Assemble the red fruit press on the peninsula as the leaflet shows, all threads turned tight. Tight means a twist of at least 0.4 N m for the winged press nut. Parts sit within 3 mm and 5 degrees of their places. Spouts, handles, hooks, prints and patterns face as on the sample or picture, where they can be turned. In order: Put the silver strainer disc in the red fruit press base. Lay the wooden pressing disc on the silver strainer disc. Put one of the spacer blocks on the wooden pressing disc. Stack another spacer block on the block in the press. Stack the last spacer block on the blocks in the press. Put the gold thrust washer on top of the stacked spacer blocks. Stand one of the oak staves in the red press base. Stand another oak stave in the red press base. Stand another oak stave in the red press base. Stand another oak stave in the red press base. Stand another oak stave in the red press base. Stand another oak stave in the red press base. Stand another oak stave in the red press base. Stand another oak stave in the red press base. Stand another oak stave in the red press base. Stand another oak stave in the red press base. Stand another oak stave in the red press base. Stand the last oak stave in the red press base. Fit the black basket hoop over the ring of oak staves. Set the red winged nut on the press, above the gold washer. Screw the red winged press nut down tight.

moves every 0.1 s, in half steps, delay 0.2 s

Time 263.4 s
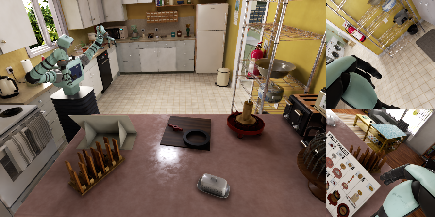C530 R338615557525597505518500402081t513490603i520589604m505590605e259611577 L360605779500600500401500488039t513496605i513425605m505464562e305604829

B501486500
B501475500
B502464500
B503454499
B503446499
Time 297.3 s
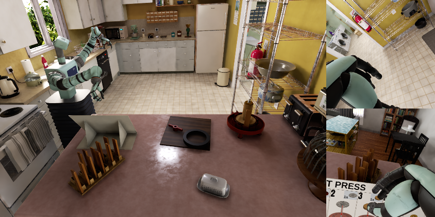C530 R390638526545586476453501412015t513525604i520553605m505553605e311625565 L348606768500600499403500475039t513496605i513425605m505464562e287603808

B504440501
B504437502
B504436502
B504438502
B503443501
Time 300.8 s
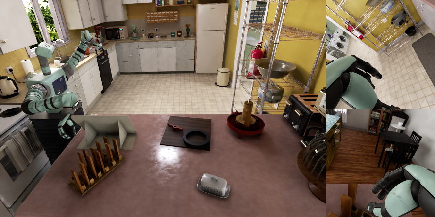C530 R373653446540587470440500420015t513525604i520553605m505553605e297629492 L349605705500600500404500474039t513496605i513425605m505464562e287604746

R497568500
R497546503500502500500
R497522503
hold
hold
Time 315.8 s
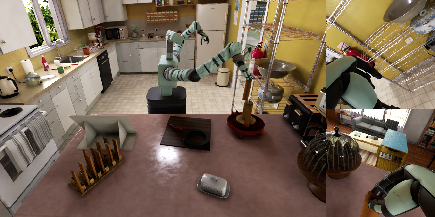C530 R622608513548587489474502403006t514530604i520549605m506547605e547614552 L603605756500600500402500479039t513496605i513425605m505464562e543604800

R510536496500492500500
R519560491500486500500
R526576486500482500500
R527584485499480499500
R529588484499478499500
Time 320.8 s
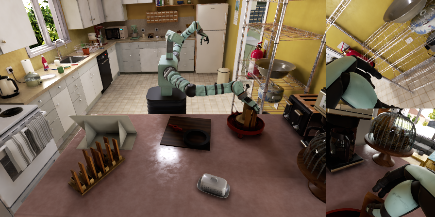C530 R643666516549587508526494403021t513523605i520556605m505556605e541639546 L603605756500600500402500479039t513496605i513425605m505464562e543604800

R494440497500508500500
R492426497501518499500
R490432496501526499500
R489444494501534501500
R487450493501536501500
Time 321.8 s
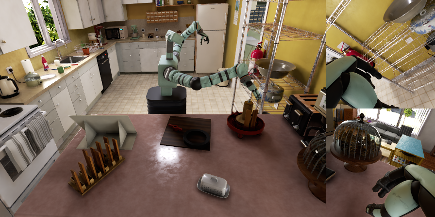C530 R639638512549587490484497401021t513523605i520556605m505557606e552629552 L603605756500600500402500479039t513496605i513425605m505464562e543604800

hold
hold
hold
hold
hold
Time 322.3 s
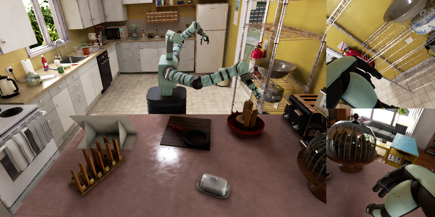C530 R639637512548587489482497402021t513523605i520556605m505557606e553628553 L603605756500600500402500479039t513496605i513425605m505464562e543604800

B499500500
B496500500
B492500500
B487500500
B481500500
B476500499
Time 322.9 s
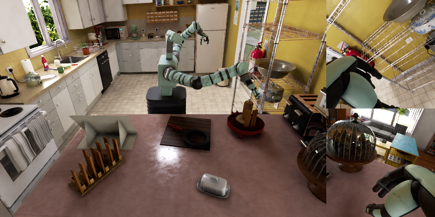C530 R637638512548587489482497402021t513523605i520556605m505557606e549628553 L601605756499600500402499479039t513496605i513425605m505464562e539604801

B472501499
B468501499
B464500500
B460500500
B456501499
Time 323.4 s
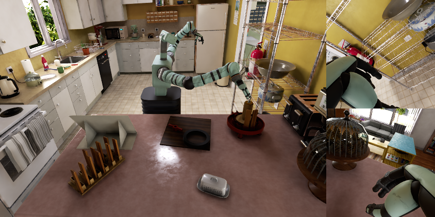C530 R621637513548587489482497402021t513523605i520556605m505557606e532628554 L585605757500600500402500479039t513496605i513425605m505464562e523604802

B452501499
B449501499
B445501499
B442500499
B439500499
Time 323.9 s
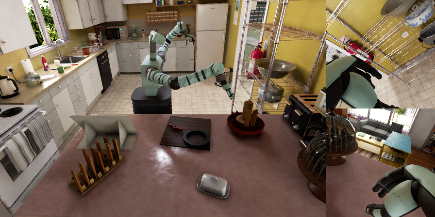C530 R595637516548587489482497402021t513523605i520556605m505557606e505628557 L560605760500600500402500479039t513496605i513425605m505464562e497604805

B436501499
L497502500 B434501499
B432501499
B431501498
B429501498
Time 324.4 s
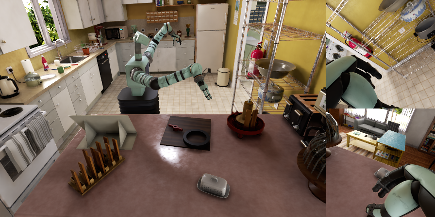C530 R559637519548587488482497402021t513523605i520556605m505557606e469628560 L525605763500600500402500480039t513496605i513425605m505464562e462604808

B428501499
B427501499
R496500501 B427501499
B427500499
B427500499
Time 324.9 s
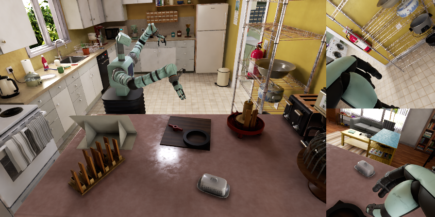C530 R518637523548587488481497402021t513523605i520556605m505557606e429628565 L486605767500600500402500480039t513496605i513425605m505464562e423604813

B427501498
B427501498
B429500499
B430500499
B432501498
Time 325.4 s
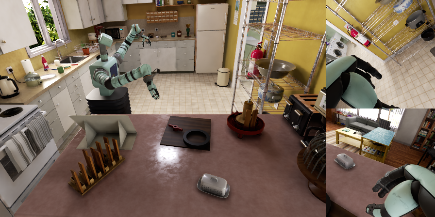C530 R475636528549586487480497402021t513523605i520556605m505557606e389628570 L443605773500600500402500481039t513496605i513425605m505464562e385604816

B434501498
B437501499
B439501499
R502496496 B442501499
R499498490 B444501499
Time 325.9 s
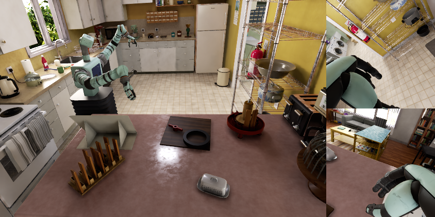C530 R440638531548587488480497402021t513523605i520556605m505557606e356628576 L410605775499600500402499481039t513496605i513425605m505464562e352604820

B447500499
B451500499
B456500499
R516506490 B460500499
B464501499
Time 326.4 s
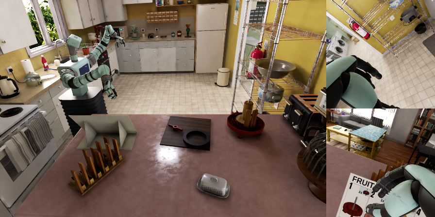C530 R409637535548587487480497402021t513523605i520556605m505557606e327628579 L379605779500600500402500481039t513496605i513425605m505464562e324604823

B468501500
R485494493 B472501500
B476501500
R487488512 B480501500
R497492514 B485501500
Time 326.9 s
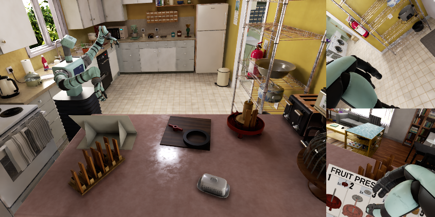C530 R392639533548587487479497402021t513523605i520556605m505557606e306628579 L363605778500600501402500482039t513496605i513425605m505464562e304604826

B490501500
hold
B500497500
B501490500
B501481500
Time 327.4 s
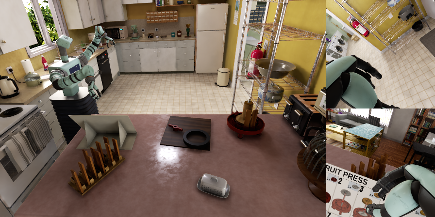C530 R385637537548587487479497402021t513523605i520556605m505557606e301628579 L357605781500600500402500482039t513496605i513425605m505464562e299604826

B501471500
B501463500
B501455500
B502448500
B502442500
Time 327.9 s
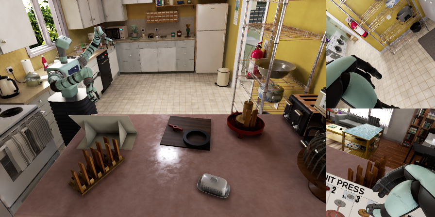C530 R384637522548587487479497402021t513523605i520556605m505557606e299628562 L356605767500600500402500482039t513496605i513425605m505464562e298603809

B503438500
B503435499
B502433499
B502433500
B503433500
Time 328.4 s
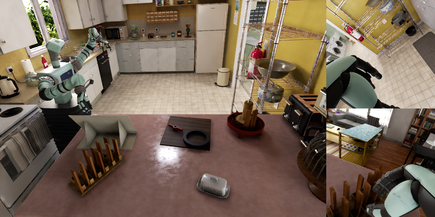C530 R382638488548587487479497402021t513523605i520556605m505557606e297628527 L354605733500600500402500482039t513496605i513425605m505464562e295604775

B503436500
B502439500
B502444500
B502450500
B502457500
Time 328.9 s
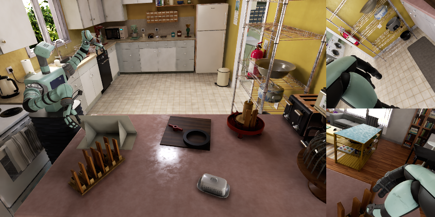C530 R379638452548587487479497402021t513523605i520556605m505557606e294628493 L351605696500600500402500482039t513496605i513425605m505464562e292604740

B501465500
B501474500
B501483500
hold
hold
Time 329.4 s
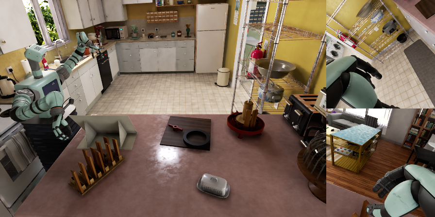C530 R377638431548587488479497402021t513523605i520556605m505557606e293628475 L349605676500600500402500482039t513496605i513425605m505464562e290604723

hold
hold
hold
hold
hold
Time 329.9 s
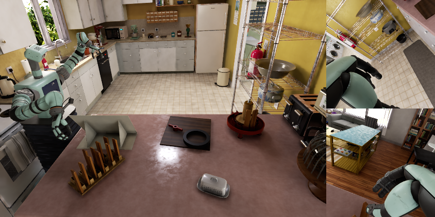C530 R378637433548587487479497402021t513523605i520556605m505557606e293628475 L349606677500600500402500482039t513496605i513425605m505464562e291604723

hold
hold
hold
R499516501500508497500
R500542497500516497500
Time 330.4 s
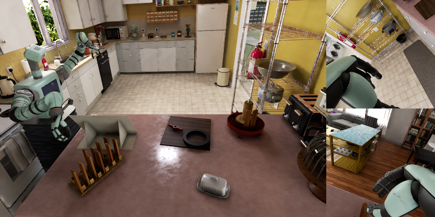C530 R377638432548587487479497402021t513523605i520556605m505557606e293628475 L349605676500600500402500482039t513496605i513425605m505464562e291604723

R502566493500524494500
R503584492502532493500
R504592493500536492500
R506588494499534493500
R504570493499528496500
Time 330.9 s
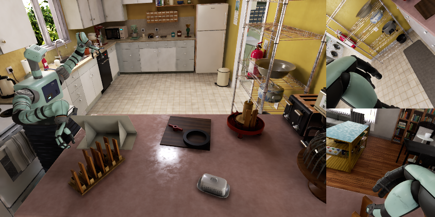C530 R379655430548585478459500409021t513523605i520556605m505557606e296637477 L349605676500600500402500482039t513496605i513425605m505464562e291604723

R504546493499520496500
R500522497499510499500
R497504500
hold
hold
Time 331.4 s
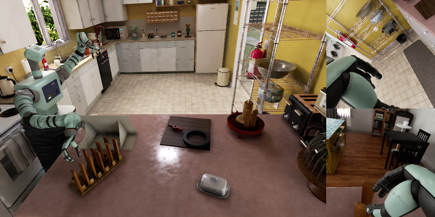C530 R380669428546583468442500419021t513523605i520556605m505557606e302642482 L349605676500600500402500482039t513496605i513425605m505464562e291604723

hold
hold
R499496501
R499494501
hold
hold
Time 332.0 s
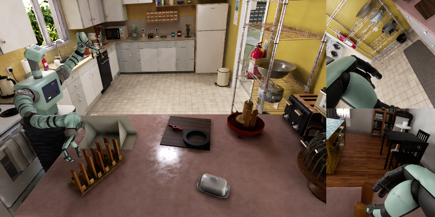C530 R380669428546583468442500418021t513523605i520556605m505557606e302641482 L349605676500600500402500482039t513496605i513425605m505464562e291604723

R496496501
hold
R501502499
R510514496
R516526493500500497500
R516532493
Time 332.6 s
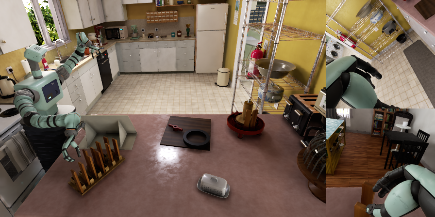C530 R381670427546583468442500418021t513523605i520556605m505557606e304642483 L349605676500600500402500482039t513496605i513425605m505464562e291604723

R510532496
R501530499
R497520500
hold
R496498501
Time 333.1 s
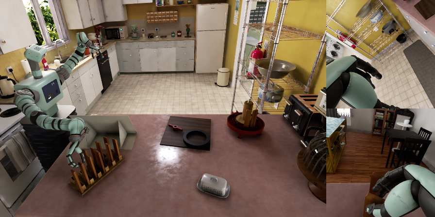C530 R384679426546582468442501418021t513523605i520556605m505557606e308644487 L349605676500600500402500482039t513496605i513425605m505464562e291604723

hold
hold
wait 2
R496496501
hold
hold
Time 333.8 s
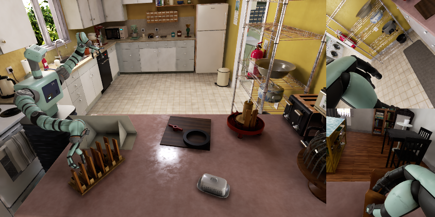C530 R384680426547582468442501418021t513523605i520556605m505557606e308644487 L349605676500600500402500482039t513496605i513425605m505464562e291604723

hold
Rt500506500i500495500m500494500
hold
Rt500506500i499494500m500494500
Rt500505500i499494500m500494500
Rt500505500i500494500m500494500
Rt500500499i500494500m500496500
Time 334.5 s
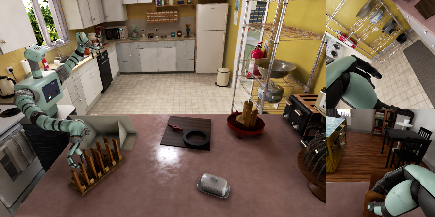C530 R384680426547582468442501418010t513528605i520551606m505551606e308644487 L349605676500600500402500482039t513496605i513425605m505464562e291604723

Rt501506498i500497499m500498498
Rt501513496i499496498m500496497
Rt502519493i498495497m499494496
Rt502517494
Ri498492497m499492496
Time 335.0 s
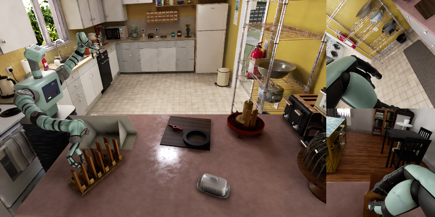C530 R384680426547582468442501418006t513529605i520548606m506548605e308644487 L349605676500600500402500482039t513496605i513425605m505464562e291604723

hold
hold
R496490501
R496482501
R497472503
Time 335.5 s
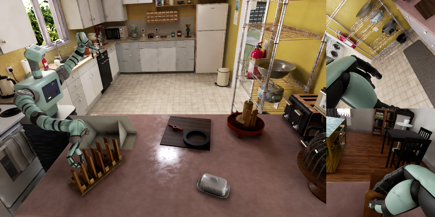C530 R384679426547582468442501418006t513530604i520548606m505548605e308644487 L349605676500600500402500482039t513496605i513425605m505464562e291604723

R497462503
R496442504500498500500
R494424506500494500500e490466487
R488410514500484500500
R483404522500472500500
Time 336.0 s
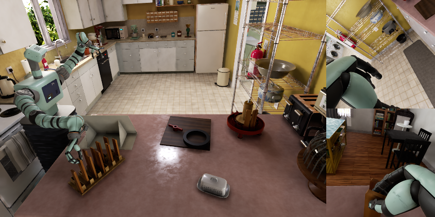C530 R384669426547582468443501418006t513530604i520548606m505548605e306639485 L349605676500600500402500482039t513496605i513425605m505464562e291604723

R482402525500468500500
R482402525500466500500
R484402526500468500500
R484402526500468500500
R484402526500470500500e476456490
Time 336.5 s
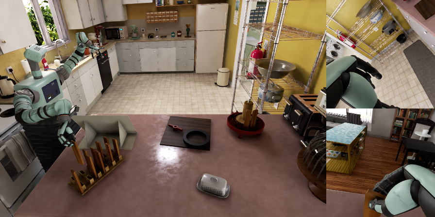C530 R380643432554582481467500406006t513530604i520548606m505548605e294631476 L349605676500600500402500482039t513496605i513425605m505464562e291604723

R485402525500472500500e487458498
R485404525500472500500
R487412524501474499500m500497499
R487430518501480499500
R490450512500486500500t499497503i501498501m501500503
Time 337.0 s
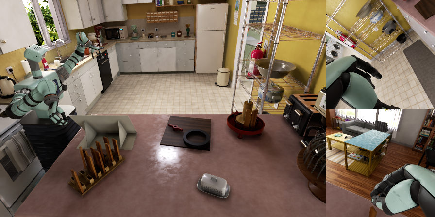C530 R377617440556582497494500400000t513538602i519544604m505543603e291620475 L349605676500600500402500482039t513496605i513425605m505464562e291604723

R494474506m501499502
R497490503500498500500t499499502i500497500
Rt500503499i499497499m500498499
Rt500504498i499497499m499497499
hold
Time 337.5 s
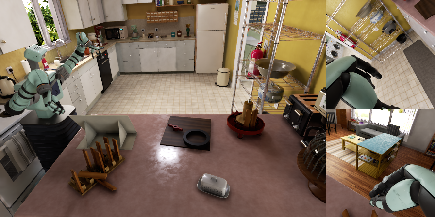C530 R376608442556583502503500400000t513535605i520543606m506543605e291617476 L349605676500600500402500482039t513496605i513425605m505464562e291604723

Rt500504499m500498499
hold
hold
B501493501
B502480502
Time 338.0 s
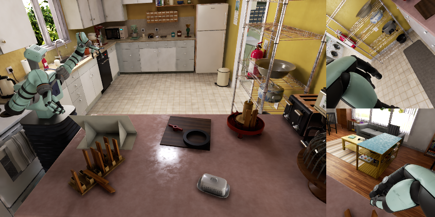C530 R376608442556583502503500400000t513536604i520543605m506542605e291617476 L349605676500600500402500482039t513496605i513425605m505464562e291604723

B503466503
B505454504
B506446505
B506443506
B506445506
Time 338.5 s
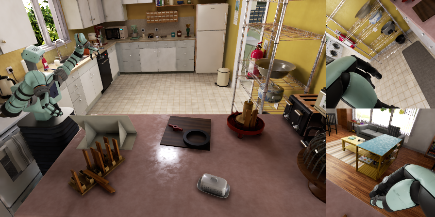C530 R377608428556583502504500400000t513536604i520543605m506542605e293618456 L348606662500600500402500481039t513496605i513425605m505464562e290603703

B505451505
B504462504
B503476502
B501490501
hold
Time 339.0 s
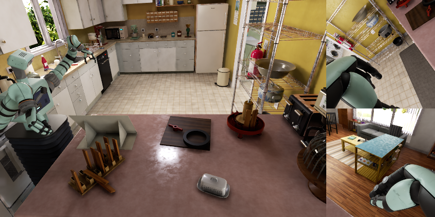C530 R380609401556582504506501400000t513536604i520543605m506542605e295617434 L347605635500600501402500479039t513496605i513425605m505464562e286604680

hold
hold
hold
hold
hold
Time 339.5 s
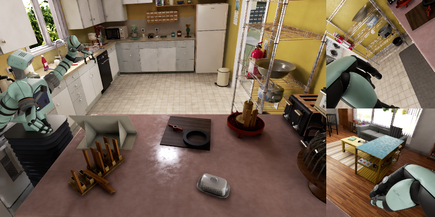C530 R380608403556583503506500400000t513536604i520543605m506542605e295617433 L347606637500600500402500479039t513496605i513425605m505464562e287604680

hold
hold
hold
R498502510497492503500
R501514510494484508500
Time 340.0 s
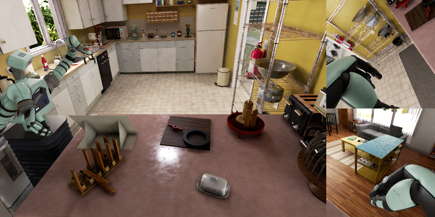C530 R380608402556583504506500400000t513536604i520543605m506542605e295617433 L347605635500600500402500479039t513496605i513425605m505464562e287604680

R503520511493478513500
R502524517491472517500
R504526521491470517500t500502499i500499499m500500499
R504524521490470515500t500499500i500501500m500502500
R504524521490470515500t500496500i500504500m500505500
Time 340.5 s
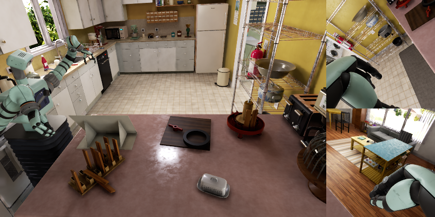C530 R381614406546589508526495403000t513536604i520543605m506542605e294620432 L347605635500600500402500479039t513496605i513425605m505464562e287604680

R505524523491470517500i500503500m500503500
R504528521491470517500t500496500i500503500m500504500
R504528521490470515500i500503500
R504526521490468515500t500498500
R505526523493468515500t500498500m500502500
